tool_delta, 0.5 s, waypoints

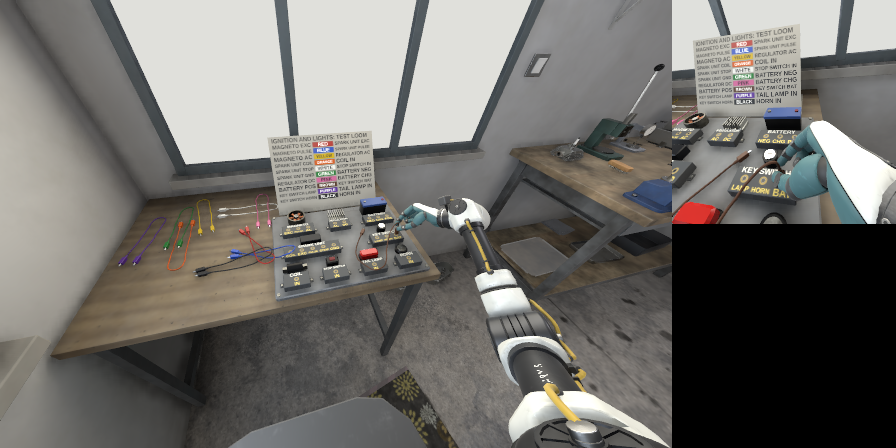R 230 515 572, -70 72 -1, -9 -7 99, 1, tips 15 35 125, 16 58 126, 6 44 74, -10 40 66, -22 39 60. Base. Camera 594, 2 67 74, 100 -2 0

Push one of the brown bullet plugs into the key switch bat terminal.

R494498505500500500499t504535483i506466482m500500495r500500495l501500496 B500500500
